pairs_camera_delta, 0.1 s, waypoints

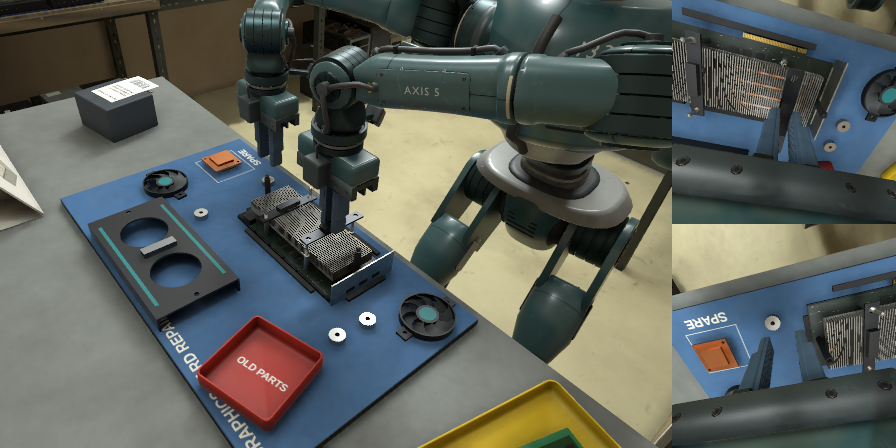R -115 -121 872, -5 78 62, 65 50 -57, 27. L -4 -6 710, -5 78 62, 65 50 -57, 11. Base. Camera 544, 5 -78 -63

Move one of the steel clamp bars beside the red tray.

R: position x=+21 y=+9 z=-57 rotation rx=+0.3 ry=-0.3 rz=-0.8 | L: position x=+10 y=+24 z=-45 rotation rx=+0.2 ry=-0.1 rz=+0.0 grip=-11 | base forward=+0 left=+0 turn_left=+0.0
